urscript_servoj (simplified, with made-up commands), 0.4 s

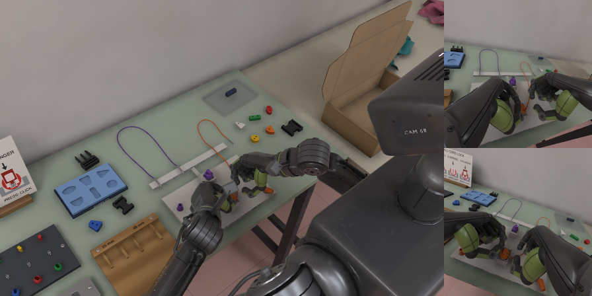R joints 11 17 -38 134 6 -89 55, 376 -28 54, 5 39 -92, 100 -3 5, 5, tips 18 33 107, 18 61 108, 7 43 74, -10 41 66, -22 39 59. L joints 27 46 -61 129 21 -44 98, 375 10 54, -4 -78 -62, -100 0 6, 0, tips 17 -41 106, 20 -52 108, 7 -44 63, -10 -43 57, -22 -42 51. Torso joints 392. Base. Camera -49 461 901, 48 -47 -74, -63 -77 8
right: servoj([0.1863, 0.2958, -0.6556, 2.3438, 0.1043, -1.5457, 0.9664])
right: rq_move(243)
right: set_thumb([0.018, 0.033, 0.107])
right: set_index([0.018, 0.061, 0.108])
right: set_middle([0.007, 0.043, 0.074])
right: set_ring([-0.010, 0.041, 0.066])
right: set_little([-0.022, 0.039, 0.059])
left: servoj([0.4770, 0.8098, -1.0581, 2.2487, 0.3582, -0.7688, 1.7065])
left: rq_move(255)
left: set_thumb([0.017, -0.041, 0.106])
left: set_index([0.020, -0.052, 0.108])
left: set_middle([0.007, -0.044, 0.063])
left: set_ring([-0.010, -0.043, 0.057])
left: set_little([-0.022, -0.042, 0.051])
set_torso([0.392])
set_base([0.000, 0.000, 0.0000])

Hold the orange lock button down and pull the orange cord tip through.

right: servoj([0.1140, 0.3220, -0.4716, 2.3307, 0.3903, -1.4098, 0.9929])
right: set_thumb([0.017, 0.032, 0.107])
right: set_middle([0.006, 0.043, 0.074])
right: set_little([-0.021, 0.039, 0.059])
left: servoj([0.4213, 0.8368, -1.0374, 2.2551, 0.2696, -0.7218, 1.7052])
left: set_thumb([0.018, -0.041, 0.105])
left: set_index([0.020, -0.049, 0.107])
left: set_middle([0.006, -0.044, 0.067])
left: set_ring([-0.010, -0.041, 0.060])
left: set_little([-0.021, -0.040, 0.054])
set_base([0.000, 0.000, -0.0001])
